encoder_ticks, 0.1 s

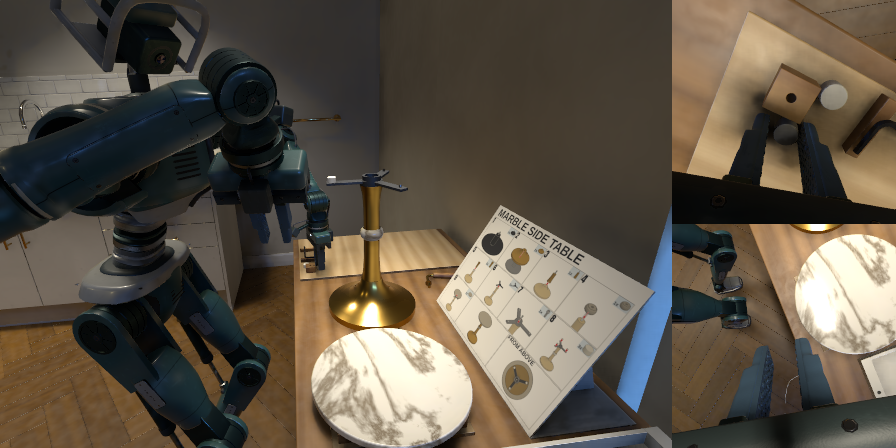R joints 75 80 -53 111 -64 98 -54, 369 -316 372, 0 41 -91, 100 2 1, 21. L joints 70 61 -111 113 63 -59 86, 343 277 24, 0 0 -100, -42 91 0, 26. Torso joints 402. Base. Camera 496 -785 559, -8 93 -35, 100 8 -4
2897,2956,1445,3313,1325,3158,1430,21,2841,2742,784,3330,2760,1373,3029,26,402,0,0,2048

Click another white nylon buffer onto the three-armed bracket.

2897,2956,1445,3313,1325,3158,1430,21,2841,2742,784,3330,2760,1373,3029,0,402,0,0,2048
